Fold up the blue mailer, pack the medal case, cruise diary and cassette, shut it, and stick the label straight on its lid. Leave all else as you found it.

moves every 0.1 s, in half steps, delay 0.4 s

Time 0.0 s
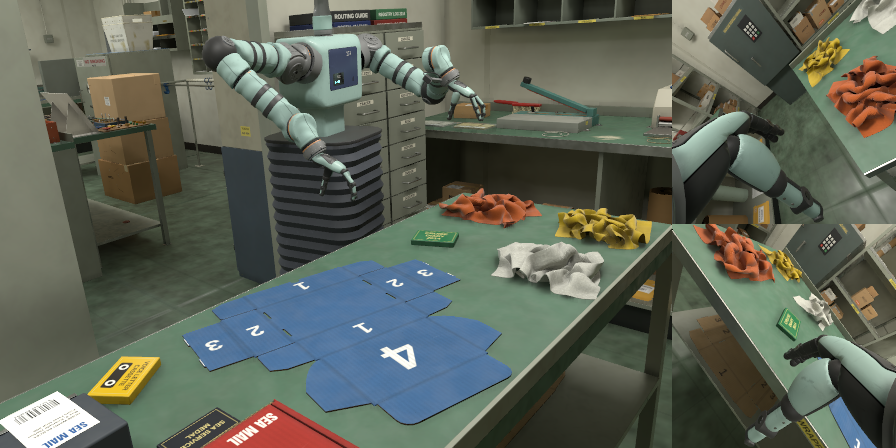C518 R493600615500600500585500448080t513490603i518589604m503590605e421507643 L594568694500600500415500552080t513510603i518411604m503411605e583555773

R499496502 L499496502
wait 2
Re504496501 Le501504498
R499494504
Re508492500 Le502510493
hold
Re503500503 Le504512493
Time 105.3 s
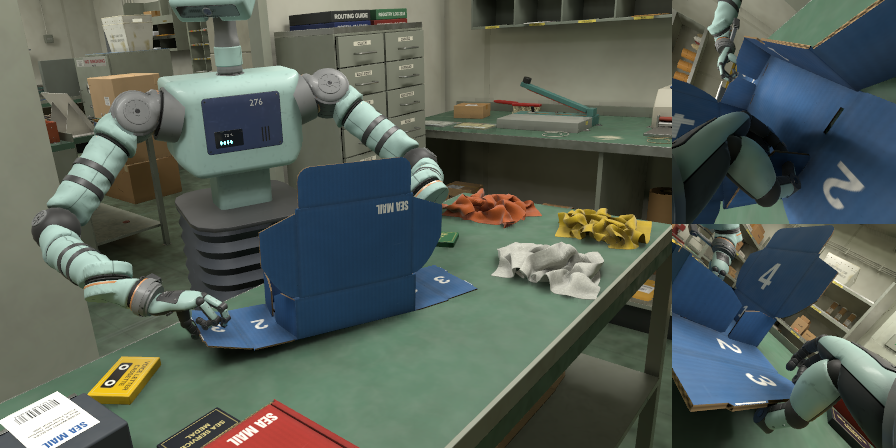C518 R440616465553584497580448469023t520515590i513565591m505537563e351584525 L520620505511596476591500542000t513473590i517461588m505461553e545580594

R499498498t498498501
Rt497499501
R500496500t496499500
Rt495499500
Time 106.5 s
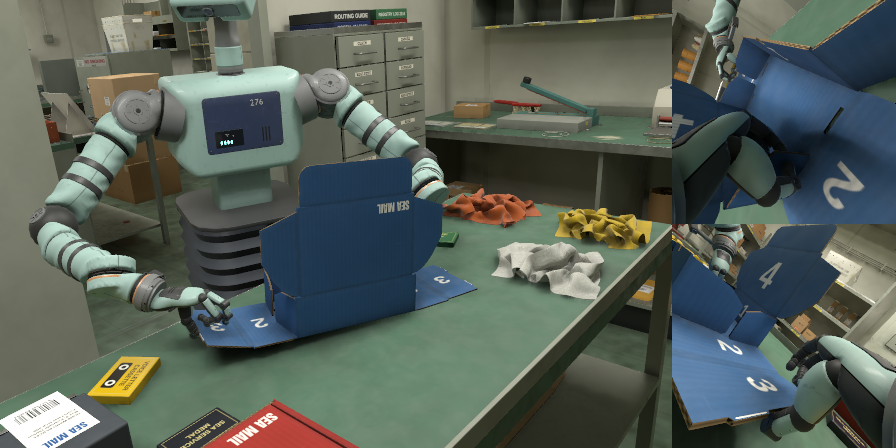C518 R441614466551586494581450469025t511513590i513565591m505537563e349582524 L519620505511596476591500542000t513473590i517461588m505461553e545580594

R540474524496482509500
R537470520498480509500t506501499
R537470520498478507500t508503499
R540470522498478507500t509505498
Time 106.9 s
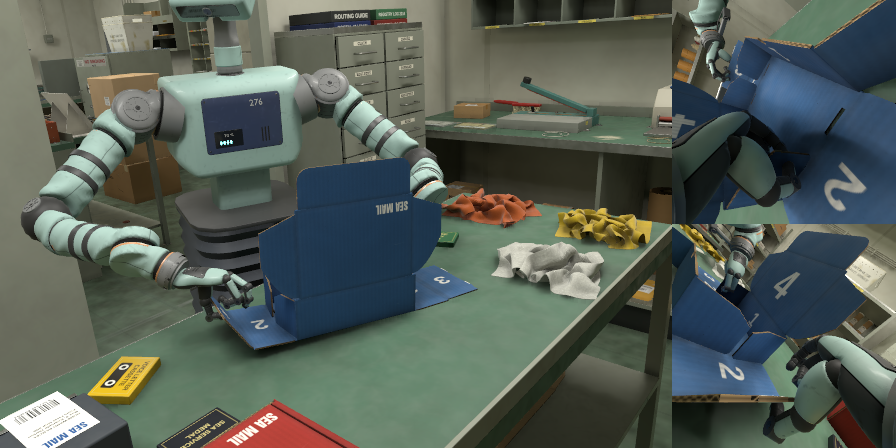C518 R449610470541591491588458477025t509513590i513565591m505537563e351576518 L519620505512596476591499542000t513473590i517461588m505461553e545580594

R540476524498480509500t509506497m500498499
R540480524501480510500t510508496
R535484521500480513500
R533486520500482513500t499500500
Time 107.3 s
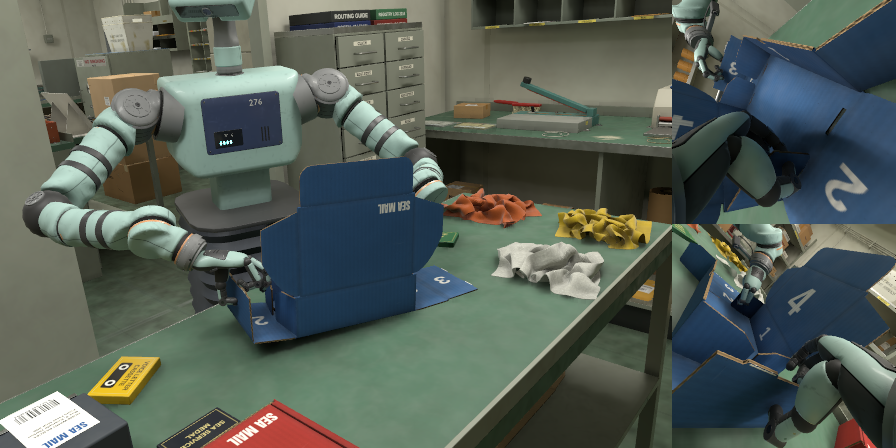C518 R456604474536593493593464492030t508509592i513565591m505538563e356571513 L519620505512596476591499542000t513473590i517461588m505461553e545580594

R533492520501484512500t497498501
R532496518500484513500t496497502
R535496519500484513500t498498501
R540498524501482512500
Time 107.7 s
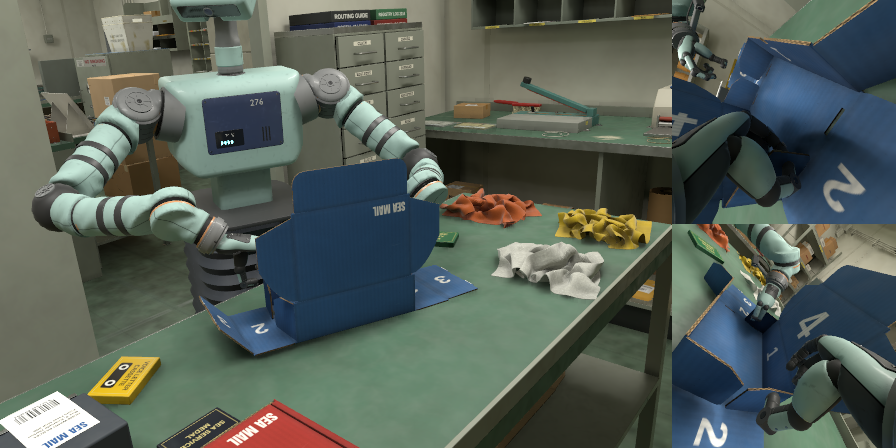C518 R463600479528596497596472508022t517516589i513565591m505537562e364567508 L519620505512596476591499542000t513473590i517461588m505461553e545580594

R550502529505478509500
R528490517504482507500
R478464490
R439448470
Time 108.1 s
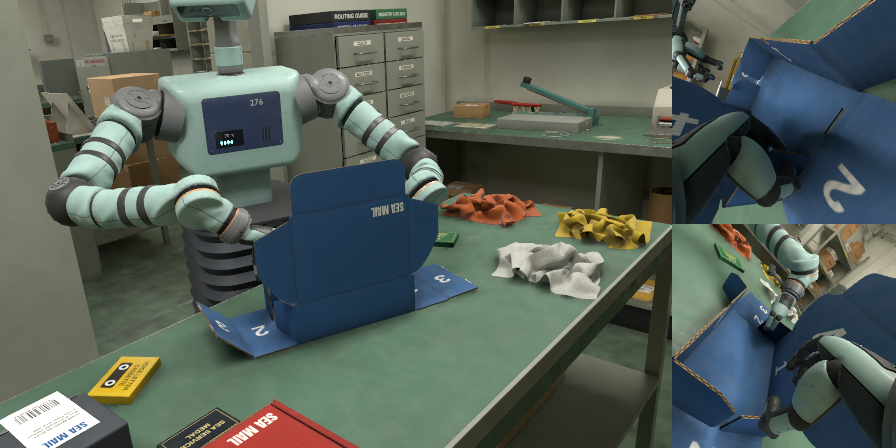C518 R470599484519598500596481520024t514513590i513565591m505536562e373564504 L519620505512596476591499542000t513473590i517461588m505460553e545580594

R422450462501500498500
R417462459503502495500
R415476458504504491500
R414492456504504486500
